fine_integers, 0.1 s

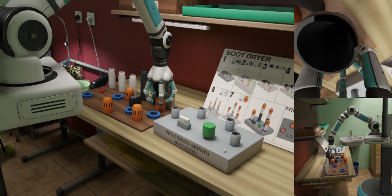R 584 208 821, 0 0 -100, 13 -99 0, 56, tips 0 -36 147, 34 -12 147, 22 29 147, -21 29 146, -35 -11 147. Base. Camera -1 -692 1254, 47 80 -37, 87 -50 1
58354,20787,82131,31317,2056,25,5566,0,-3565,14664,3397,-1166,14675,2157,2875,14682,-2094,2916,14640,-3466,-1087,14660,0,0,0

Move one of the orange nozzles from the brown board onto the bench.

58357,20781,82145,31317,2052,24,5015,0,-3165,14664,3097,-966,14675,1857,2575,14682,-1894,2616,14640,-3166,-987,14660,1,-3,1
